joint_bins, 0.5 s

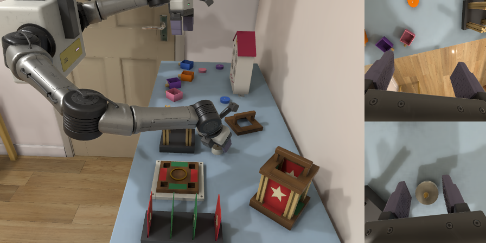R joints 78 47 -90 72 -77 52 -35, 668 -307 37, 32 42 -85, 80 -60 0, 53. L joints 102 16 -76 86 100 -99 -128, 529 -1 323, 6 -13 -99, -36 -93 10, 94. Torso joints 507. Base. Camera 571 -1062 617, -3 83 -55, 100 5 1

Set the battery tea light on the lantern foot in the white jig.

125 127 128 126 128 126 126 136 128 128 128 128 128 128 128 255 128 128 128 128
